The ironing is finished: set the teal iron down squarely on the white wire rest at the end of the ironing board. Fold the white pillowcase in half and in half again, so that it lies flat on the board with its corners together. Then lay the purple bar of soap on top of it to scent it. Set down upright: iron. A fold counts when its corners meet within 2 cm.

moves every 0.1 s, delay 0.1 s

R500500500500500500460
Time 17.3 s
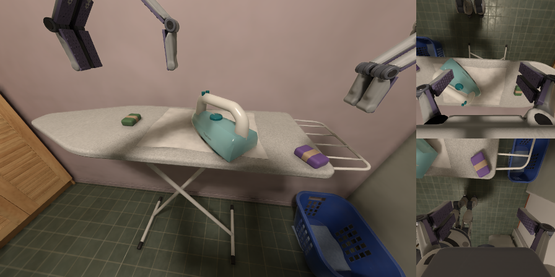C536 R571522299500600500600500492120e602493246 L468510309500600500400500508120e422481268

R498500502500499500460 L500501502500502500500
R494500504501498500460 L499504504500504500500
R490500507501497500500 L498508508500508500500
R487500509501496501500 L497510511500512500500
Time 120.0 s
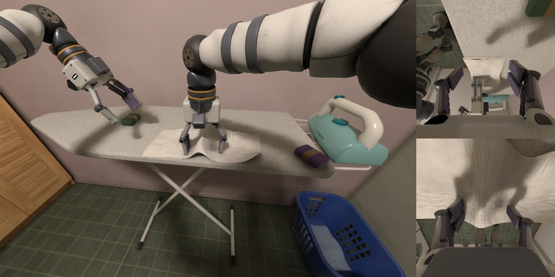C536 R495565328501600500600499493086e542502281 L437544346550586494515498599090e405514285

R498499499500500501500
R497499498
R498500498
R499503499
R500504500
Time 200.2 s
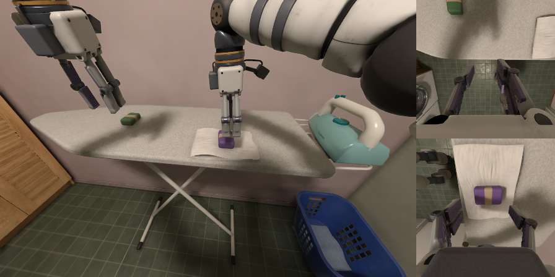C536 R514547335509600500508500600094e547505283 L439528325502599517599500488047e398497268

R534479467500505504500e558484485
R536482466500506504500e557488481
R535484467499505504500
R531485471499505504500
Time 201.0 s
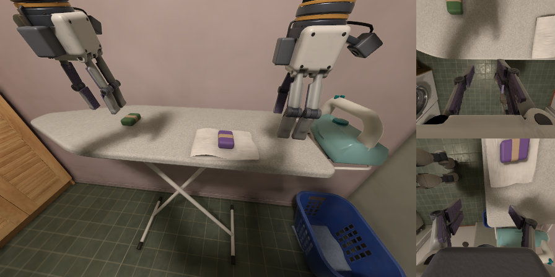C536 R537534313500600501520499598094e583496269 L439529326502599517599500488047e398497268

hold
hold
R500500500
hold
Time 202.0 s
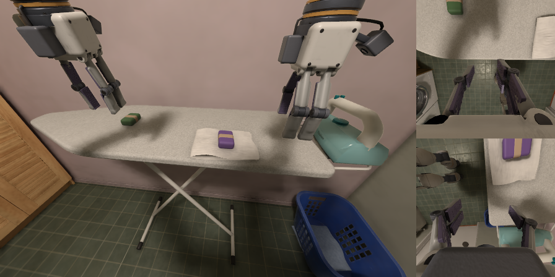C536 R538533312500600500521500598094e585496267 L439529326502599517599500488047e398497268

hold
hold
hold
hold
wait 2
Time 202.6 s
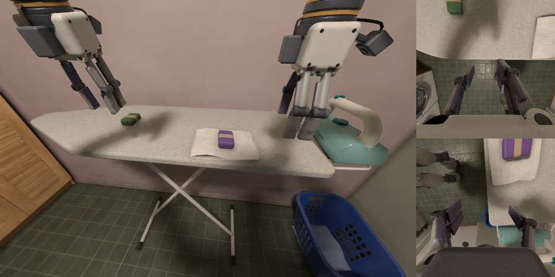C536 R538533312500600500521500598094e585496267 L439529326502599517599500488047e398497268

done
